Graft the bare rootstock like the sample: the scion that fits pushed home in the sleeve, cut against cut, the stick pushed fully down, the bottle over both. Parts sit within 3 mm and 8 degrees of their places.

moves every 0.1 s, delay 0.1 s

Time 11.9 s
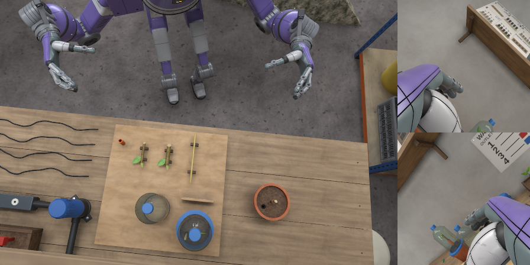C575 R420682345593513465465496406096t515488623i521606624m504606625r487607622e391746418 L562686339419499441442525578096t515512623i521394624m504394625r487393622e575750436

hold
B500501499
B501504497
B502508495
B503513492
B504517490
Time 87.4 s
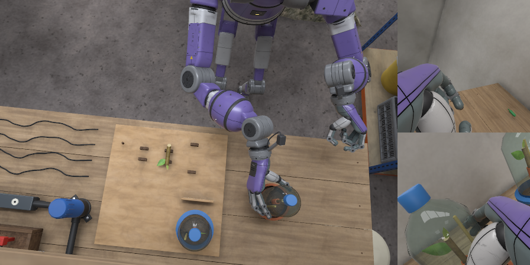C575 R559713254566543439432501427085t516496625i521599626m504594625r488592621e502724356 L608709292464557426410500544010t517471606i518436608m506456574r490460566e646735369

Rt499503500
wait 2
Rt500501500m500499500
Rt500500501m499500500
Rt500499500i500501500m500501500r500501500
Rt500498500i500502500m500502500r500502500
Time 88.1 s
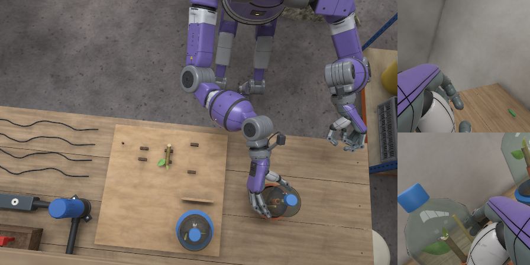C575 R559713254566543439432500427086t516495625i521599626m504594625r488592621e502724356 L608709292464557426410500544010t517471606i518436608m506456574r490460566e646735369

Rt500498500i500503500m500503500r500503500
Rt500497500i500503499m500503500r500504500
Rt500495499i500503499m500510500r500511500
Rt499495498i500505498r500509500
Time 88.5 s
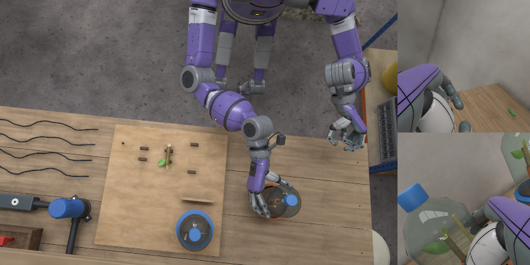C575 R559713254566543439432501427092t516492624i521601626m504597625r488595621e502724356 L608709292464557426410500544010t517471606i518436608m506456574r490460566e646735369

Rt499495498i500506498r500507500
Rt499499500i500504499r500504500
hold
R500500500
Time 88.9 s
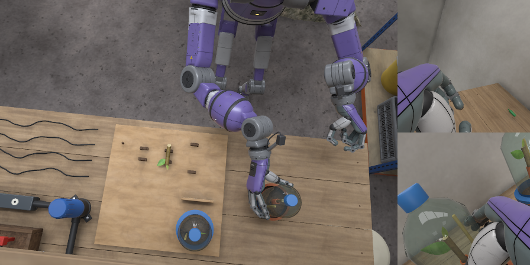C575 R559713254566543439432501427096t515487623i521605624m504606625r487605622e502724356 L608709292464557426410500544010t517471606i518436608m506456574r490460566e646735369

hold
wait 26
R498498502
R494496506
R488492512
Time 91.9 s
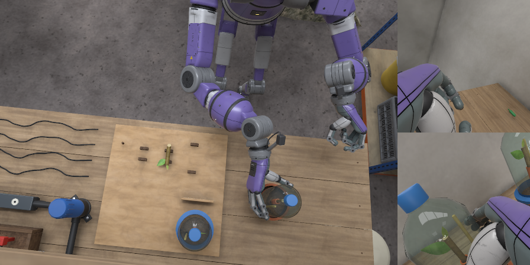C575 R559713255566543439432501427096t515488623i521606624m504606625r487607622e501724356 L608709292464557426410500544010t517471606i518436608m506456574r490460566e646735369

R482488518
R475483524e473502507
R470481527e468500509
R467479529e468499510
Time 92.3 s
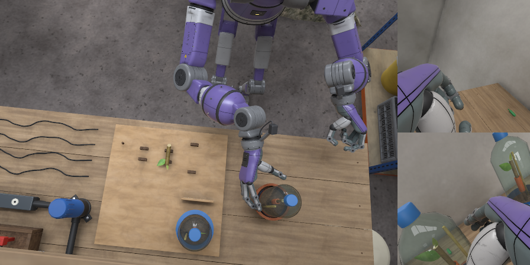C575 R552708262566543439432501427096t515488623i521606624m504606625r487607622e494726359 L608709292464557426410500544010t517471606i518436608m506456574r490460566e646735369

R470481527e472499510
R477485521
R486491513
R493495506
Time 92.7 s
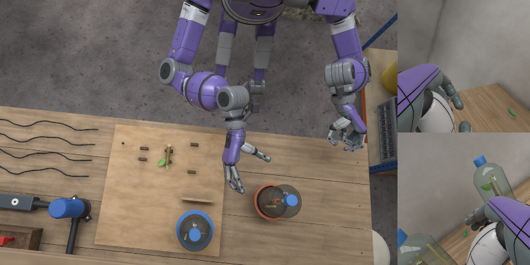C575 R540700273566543439432500427096t515488623i521606624m504606625r487607622e482726363 L608709292464557426410500544010t517471606i518436608m506456574r490460566e646735369

hold
hold
hold
hold
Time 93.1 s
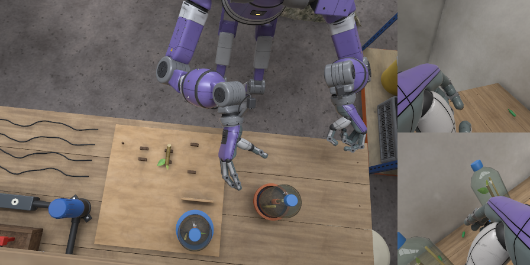C575 R538699275566543439432501427096t515488623i521606624m504606625r487607622e480726363 L608709292464557426410500544010t517471606i518436608m506456574r490460566e646735369

hold
hold
hold
hold
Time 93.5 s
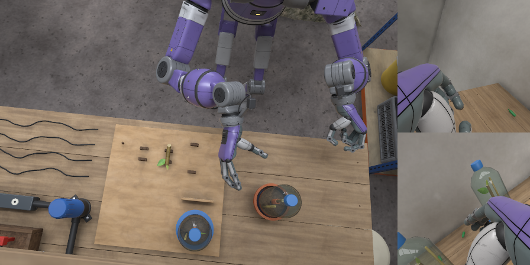C575 R538699275566543439432501427096t515488623i521606624m504606625r487607622e480726363 L608709292464557426410500544010t517471606i518436608m506456574r490460566e646735369

hold
hold
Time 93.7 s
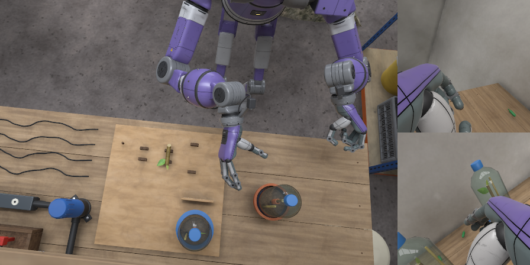C575 R538699275566543439432501427096t515488623i521606624m504606625r487607622e480726363 L608709292464557426410500544010t517471606i518436608m506456574r490460566e646735369

hold
hold
hold
hold
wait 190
done
